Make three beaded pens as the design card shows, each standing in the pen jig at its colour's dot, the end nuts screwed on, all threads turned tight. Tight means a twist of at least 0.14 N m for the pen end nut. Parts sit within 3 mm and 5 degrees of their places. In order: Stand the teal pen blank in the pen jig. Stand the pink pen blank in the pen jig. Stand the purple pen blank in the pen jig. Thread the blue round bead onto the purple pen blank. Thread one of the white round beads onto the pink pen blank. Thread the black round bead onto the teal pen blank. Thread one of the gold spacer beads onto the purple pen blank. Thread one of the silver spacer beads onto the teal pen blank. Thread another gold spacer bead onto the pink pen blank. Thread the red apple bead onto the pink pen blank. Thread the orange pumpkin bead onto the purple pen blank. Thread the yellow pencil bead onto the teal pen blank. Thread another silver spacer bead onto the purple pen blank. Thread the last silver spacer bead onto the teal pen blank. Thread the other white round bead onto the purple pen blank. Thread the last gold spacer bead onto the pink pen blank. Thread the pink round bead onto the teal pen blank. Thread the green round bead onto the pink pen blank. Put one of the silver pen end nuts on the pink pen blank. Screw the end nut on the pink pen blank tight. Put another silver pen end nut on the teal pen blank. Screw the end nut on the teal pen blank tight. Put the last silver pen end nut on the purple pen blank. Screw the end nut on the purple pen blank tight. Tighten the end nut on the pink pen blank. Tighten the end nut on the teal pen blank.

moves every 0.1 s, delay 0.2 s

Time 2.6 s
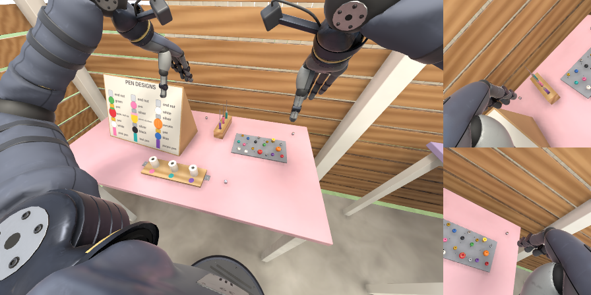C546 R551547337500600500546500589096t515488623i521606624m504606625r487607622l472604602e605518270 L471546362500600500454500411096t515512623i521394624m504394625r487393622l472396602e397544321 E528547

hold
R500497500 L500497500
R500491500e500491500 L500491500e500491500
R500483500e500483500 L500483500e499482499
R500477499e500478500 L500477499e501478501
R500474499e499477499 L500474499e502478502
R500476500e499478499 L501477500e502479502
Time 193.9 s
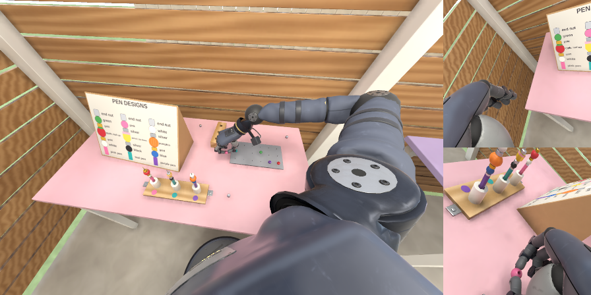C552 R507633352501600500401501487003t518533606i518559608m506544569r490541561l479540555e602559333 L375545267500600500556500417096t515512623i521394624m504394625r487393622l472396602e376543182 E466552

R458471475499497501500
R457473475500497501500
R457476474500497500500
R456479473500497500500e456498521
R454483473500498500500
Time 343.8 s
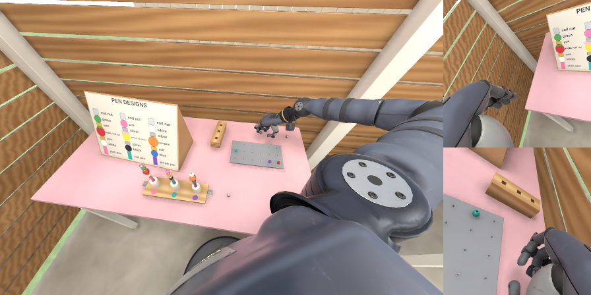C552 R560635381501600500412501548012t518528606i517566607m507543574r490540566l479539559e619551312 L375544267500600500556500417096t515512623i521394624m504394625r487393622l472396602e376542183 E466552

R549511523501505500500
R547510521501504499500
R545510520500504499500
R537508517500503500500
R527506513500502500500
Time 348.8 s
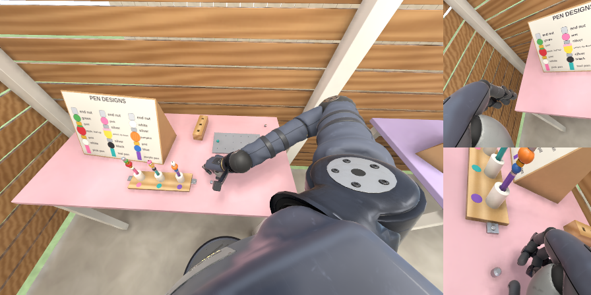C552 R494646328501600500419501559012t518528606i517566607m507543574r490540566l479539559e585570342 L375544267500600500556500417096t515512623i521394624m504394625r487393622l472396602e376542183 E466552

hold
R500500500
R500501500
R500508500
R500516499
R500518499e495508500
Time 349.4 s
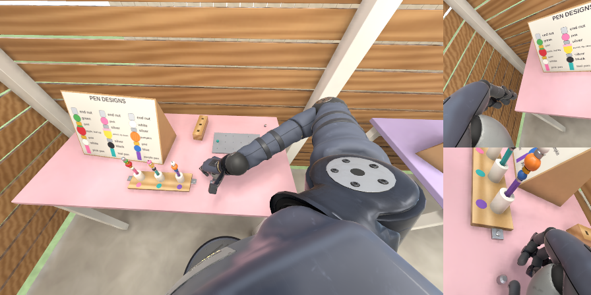C552 R493646327501600500419500559012t518528606i517566607m507543574r490540566l479539559e583571342 L375544267500600500556500417096t515512623i521394624m504394625r487393622l472396602e376542183 E466552

R501516499e496505501
R500511500
R500507500
R500503500
hold
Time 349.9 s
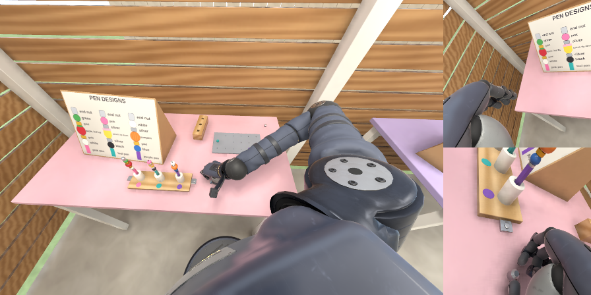C552 R493654327501600500419501558012t518528606i517566607m507543574r490540566l479539559e581574342 L375544267500600500556500417096t515512623i521394624m504394625r487393622l472396602e376542183 E466552

hold
Rt500503500i500498500
Rt500505500i501495500
hold
Ri501495500
Ri500495500
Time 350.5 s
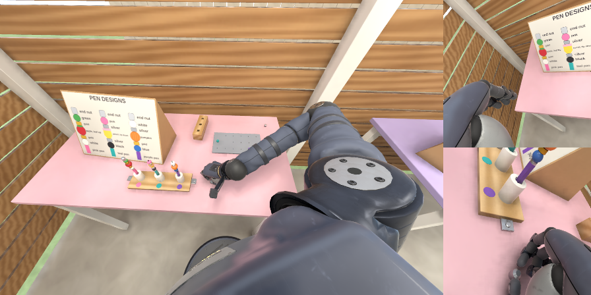C552 R493654327501600500419501558006t518532606i518562607m507543574r490540566l479539559e581574342 L375544267500600500556500417096t515512623i521394624m504394625r487393622l472396602e376542183 E466552

Rt500501500
Rt500502500
Rt500500499i500499499
R500501500t500502498i500497498m500500497r500500498l500501498
Rt501504497i501496497r500500497l501500497
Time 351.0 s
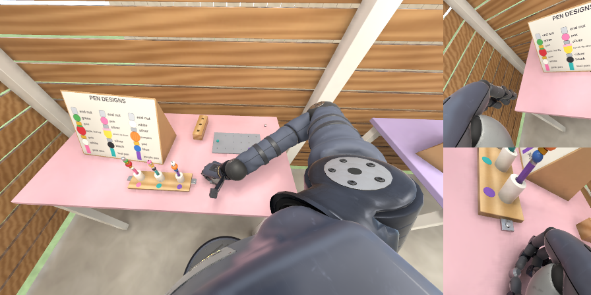C552 R493654327501600500419501558003t518533607i518559608m507543574r490540566l479539559e581574342 L375544267500600500556500417096t515512623i521394624m504394625r487393622l472396602e376542183 E466552

R500500500i501496498m500500497
R500493500t500505498i501495498m500500497r500500497l501501497
R500484500m500500497r500500497l501501497
R499475500i501494498m500500497
R496469501m500500497r500500497l500500498
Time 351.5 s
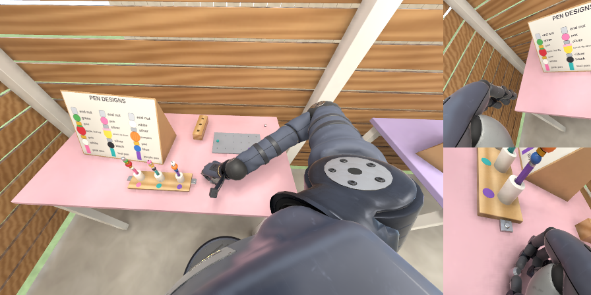C552 R493651327500600500419501559001t518534605i519558607m507543569r490540562l479540555e582573342 L375544267500600500556500417096t515512623i521394624m504394625r487393622l472396602e376542183 E466552

R486467504500498500500t501505498i501494498m500500497l500500498
R475468508500495500500m500500497r500501497l500500498e483483512
R466468510500493500500
R460468511500493500500m500501498l500501499
R459468511500493500500
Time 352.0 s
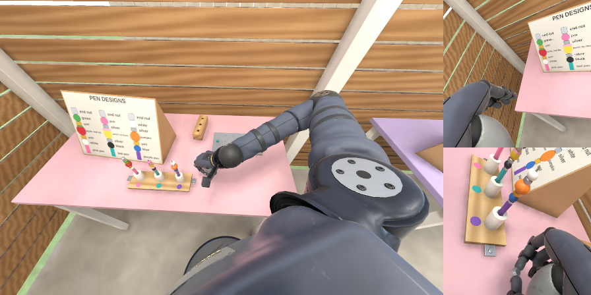C552 R483634330500600500416500554001t518534606i519557608m507543565r490541558l479540552e576565347 L375543267500600500556500417096t515512623i521394624m504394625r487393622l472396602e376542183 E466552

R459468511500493500500i501494497m500501498r500501499l500501499
R459469511500493500500
R457470509500493500500e463480508
R455473506500492500500r499501499l500501499e461481506
R453476501500492500500e457485503
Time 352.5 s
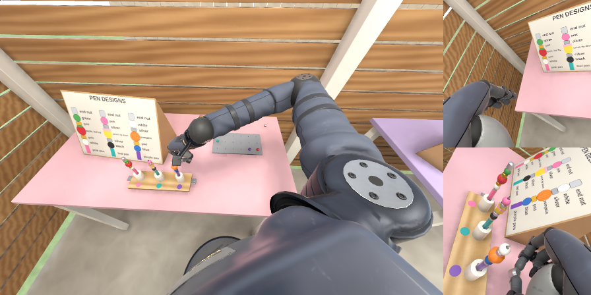C552 R463619335501600500410501543002t518534606i519557608m507545563r490542557l478541551e562558352 L375544267500600500556500417096t515512623i521394624m504394625r487393622l472396602e376542183 E466552

R453482496500492500500e458490501
R456489491500493501500e458494498
R466494490500494501500
R477498491500496501500
R489500495
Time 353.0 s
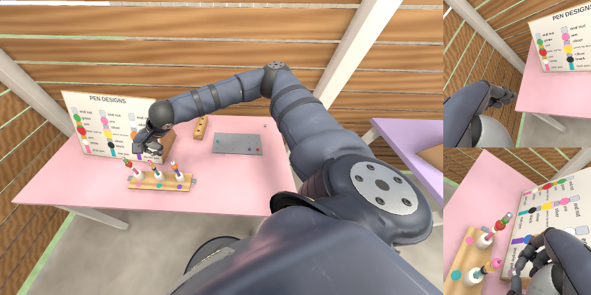C552 R438610333501600500404501529002t518534606i519557608m507545563r490542556l478542551e537551353 L375544267500600500556500417096t515512623i521394624m504394625r487393622l472396602e376542183 E466552

hold
R500500501501500500500
hold
R500500500
R502501498
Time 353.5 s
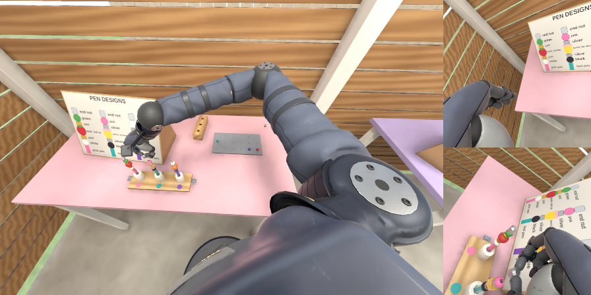C552 R434610332501600500404501527002t518534606i519557608m507545563r490542556l478542551e533551352 L375544267500600500556500417096t515512623i521394624m504394625r487393622l472396602e376542183 E466552

R505503497499500501500
R505504497
R504504498500500500500
R502505499
R500505500
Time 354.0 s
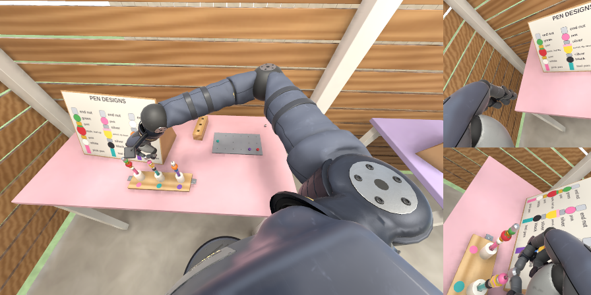C552 R436611331500600500404500527002t518534606i519557608m507545563r490542556l478542551e535552352 L375544267500600500556500417096t515512623i521394624m504394625r487393622l472396602e376542183 E466552

R499504500
R499503501
R500503501
R501504500
hold
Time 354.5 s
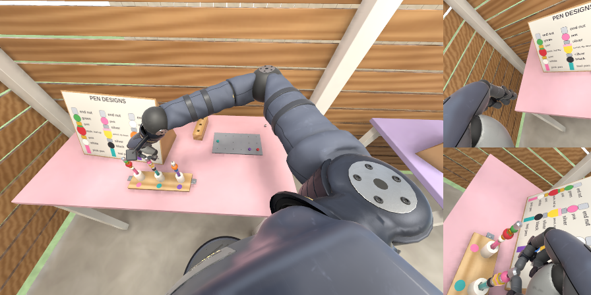C552 R436613331500600500404500527002t518534606i519557608m507545563r490542556l478542551e534553352 L375544267500600500556500417096t515512623i521394624m504394625r487393622l472396602e376542183 E466552

hold
hold
hold
hold
Rt501506497i501493496r500501500
R500500500500501500500t501508497i501491495
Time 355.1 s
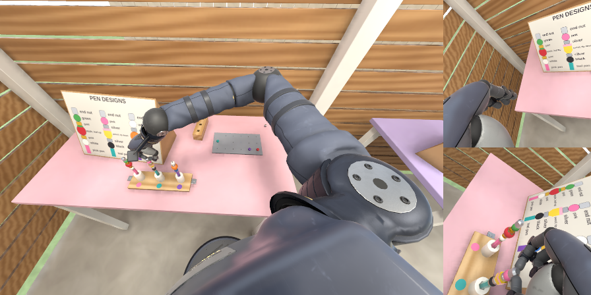C552 R436614331500600500404500527002t518534606i519557608m507545563r490542556l478542551e535554352 L375544267500600500556500417096t515512623i521394624m504394625r487393622l472396602e376542183 E466552

R500501500500504500500t501508496
R500501499500508500500t501509496i502490495
R501501499500514500500
R501501500500521500500
R502501500500531500500e482504496
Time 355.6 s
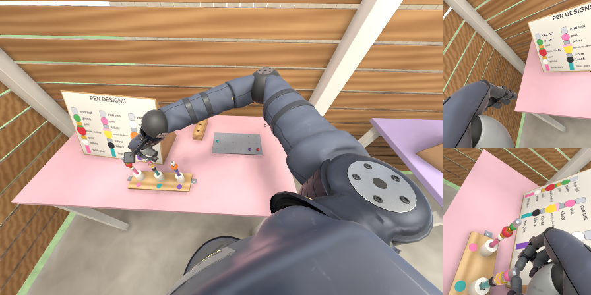C552 R436614331500600500408500539002t517534606i519557608m507545563r490543556l478542550e533555352 L375544267500600500556500417096t515512623i521394624m504394625r487393622l472396602e376542183 E466552

R502501499500540500500
R501501499500544499500e465505490
R501501499501545499500
R501501498501545499500e460506484
R501501498500544499500
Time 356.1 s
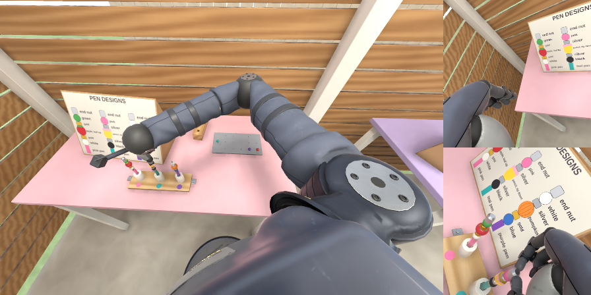C552 R437614331500600499455501589001t517534606i519556608m507545563r490543556l478542550e519557348 L375544267500600500556500417096t515512623i521394624m504394625r487393622l472396602e376542183 E466552

R501501498500536499500e469497485
R501501498501526499500e476489488
R501501499501515499500
Re494495497
hold
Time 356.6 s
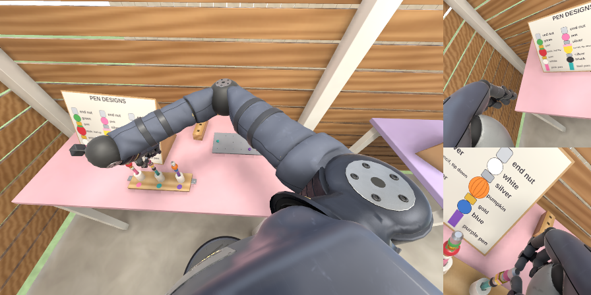C552 R437614330500600500510500600001t517534606i519556608m507545563r490543556l478542550e506557342 L375544267500600500556500417096t515512623i521394624m504394625r487393622l472396602e376542183 E466552

R500501501
hold
hold
Rt502507497i501493496
R499501500500497500500t501502499i501497499e501493501
R499501500500488500500t500499500i500501500e506490504
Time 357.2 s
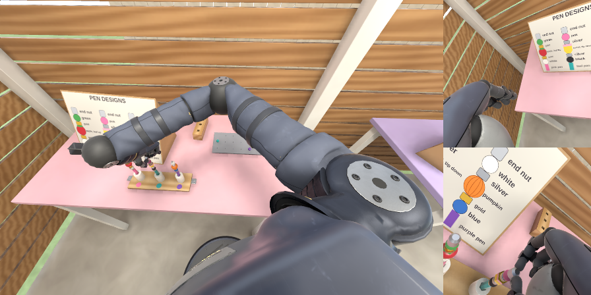C552 R437614330500600500510500599001t517534606i519556608m507545563r490543556l478542550e505555342 L375543267500600500556500417096t515512623i521394624m504394625r487393622l472396602e376542183 E466552

R500501501500477500500t500498500i500502500
R500501502499465500500t500496501i500503500
R500500502499455500500t500495501i500504500e536490517
R499499501500450501500t500496500
R499499501500448501500t500500499i499504500m500499505r500500503l500499501e543492515
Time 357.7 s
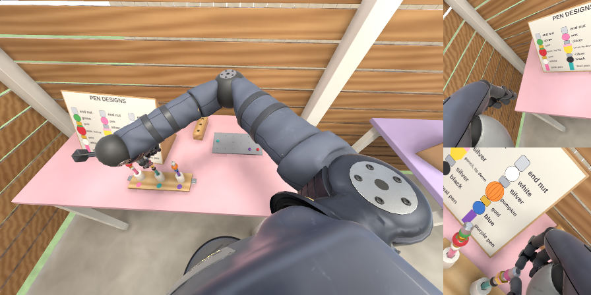C552 R437614330501600499470501596006t517531607i519559608m507545563r490543556l478542550e515550347 L375544267500600500556500417096t515512623i521394624m504394625r487393622l472396602e376542183 E466552

R499499501499447500500m500499506r500499504l501498505
R499499501499448501500t500502500m499500507r500496505l501497505
R498500501499454501500m499500506r500498506l501498506e524493505 Le500501500
R498499501500461501500m500500505r500500504l500500503
R498499501500465501500m500500502r500501504l500500503
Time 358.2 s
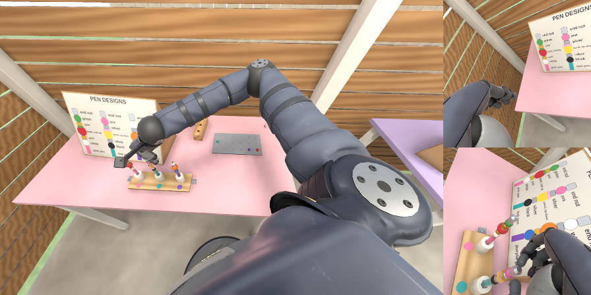C552 R436615330501600500405501532009t517530606i518564608m506544569r490541561l479539555e533548352 L375544267500600500556500417096t515512623i521394624m504394625r487393622l472396602e376543183 E466552

R498499500499466501500m500500502r500500502
R498499500499466501500l500500502
R498499500500466501500r500499501e495530499
R499500500500462500500 Le500501500
R500501500500458500500
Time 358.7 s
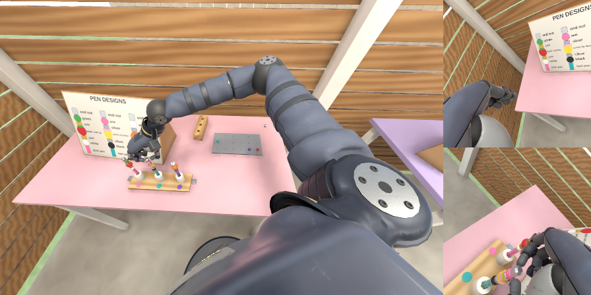C552 R435615330500600500405500468008t517530606i518564608m506543574r490541565l478539559e534552352 L375544267500600500556500417096t515512623i521394624m504394625r487393622l472396602e376542183 E466552

R498500499500454500500
R498499498500451500500
R499500498500448500500e452504483
R499500498500447500500
R499499498500448500500
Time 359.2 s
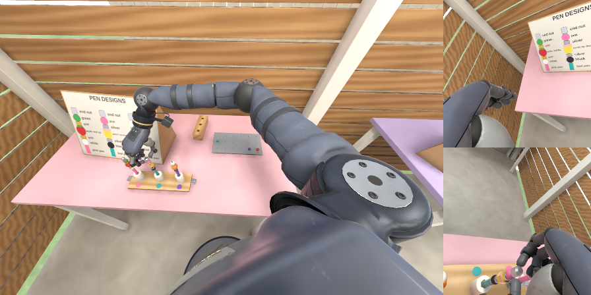C552 R435614330500600500458500409008t517530606i518564608m506543574r490540566l478539559e517561347 L375544267500600500556500417096t515512623i521394624m504394625r487393622l472396602e376542183 E466552

R500500498501448499500e450491470
R501500499502454499500
R501499500502464499500
R501499500501477499500
R500499501501489500500
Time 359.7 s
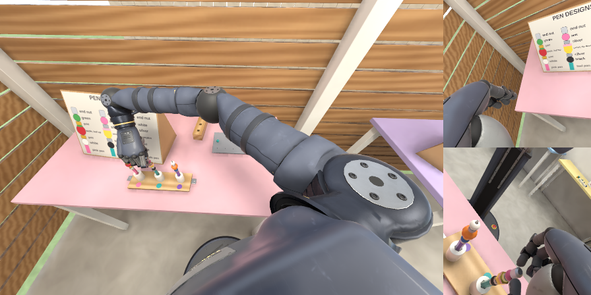C552 R435614329500600499545499411008t517530606i518564608m506543574r490540566l478539559e495558334 L375543267500600500556500417096t515512623i521394624m504394625r487393622l472396602e376542183 E466552

hold
hold
hold
R500500499t500505500i500495500
R500500499500501500500
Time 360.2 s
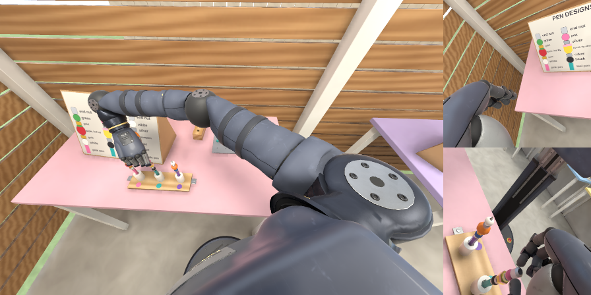C552 R435614329500600500558500419008t517530606i518564608m506543574r490540566l478539559e492558332 L375543267500600500556500417096t515512623i521394624m504394625r487393622l472396602e376542183 E466552

R500500499500503500500i501495500
R500500500500506500500i501494500
R500500501500514500500t501500499i501496498
R500501501500523500500t501503497i501494496m500500497r500500497l501500498
R500501502500535500500t501508495i501492494e529504521
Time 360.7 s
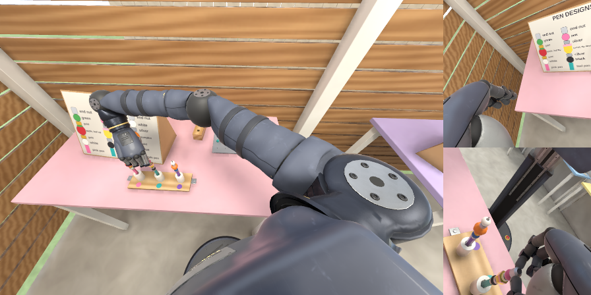C552 R435614328500600500552500415002t517534607i518559609m506543574r490540566l478539559e493558332 L375543267500600500556500417096t515512623i521394624m504394625r487393622l472396602e376542183 E466552

R500500502500545500500i501494496m500500497r500500497l501501497
R501500502500550500500t501509496i501492496m500500497r500500497e549504528
R502500502500552501500m500500497r500500497l501500498
R501499502500552501500m500500497r500500497l500500498e552498522
R501500502500551501500m500500497r500500497l500500498
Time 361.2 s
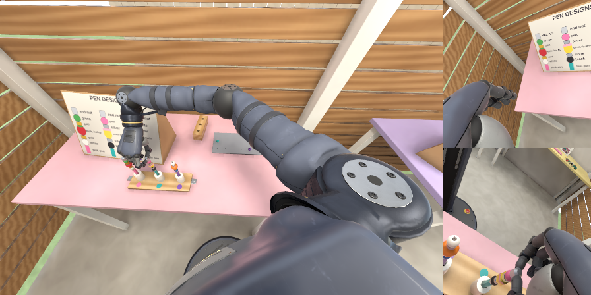C552 R435614329501600501471501404001t517534605i518558607m506544569r490540562l479540556e515561346 L375544267500600500556500417096t515512623i521394624m504394625r487393622l472396602e376542183 E466552

R501500502500548501500e541484513
R502500501500544501500m500500497r500501497l500501498e529476509
R502500501500540501500 Le500500500
R502500500500535501500e513473503
R501500500500532500500m500501498r500501499l500501498e503470500
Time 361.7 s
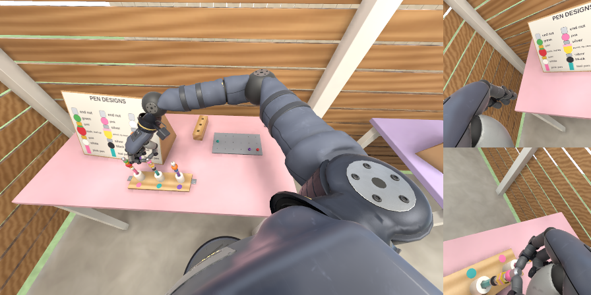C552 R435615330501600500412501452001t517534606i518558607m506544565r490540558l478541553e531556352 L375544267500600500556500417096t515512623i521394624m504394625r487393622l472396602e376542183 E466552

R501500500500532500500
R501500500500533500500
R502500500500534500500t502509496m500501499r499501499e493494498
R501500500500536500500
R501500500500542500500
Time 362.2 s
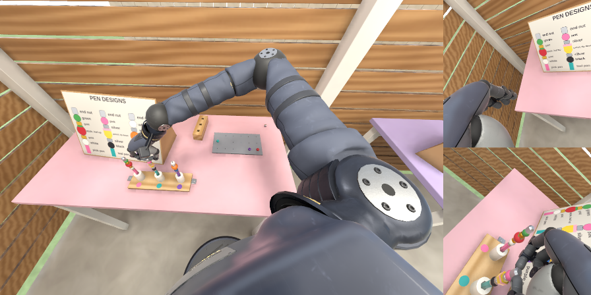C552 R436614330500600500401500517002t517535606i518558607m506545563r490542557l478542551e533542352 L375544267500600500556500417096t515512623i521394624m504394625r487393622l472396602e376542183 E466552

R501500500500549500500e470505493
R501500499500552500500
R500500498500552499500e456505485
R500500499500552499500
R500500499500549499500
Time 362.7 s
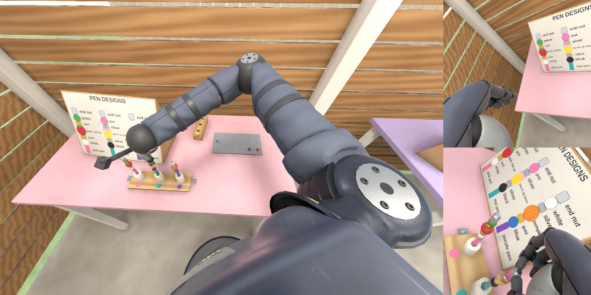C552 R437614330499600499441500581002t517535606i518558608m506545562r490542556l478542551e522545349 L375544267500600500556500417096t515512623i521394624m504394625r487393622l472396602e376542183 E466552

R500500498500540499500e468509484
R501500498500529499500 Le500499500
R501500499500515499500
R501500499500505499500
hold
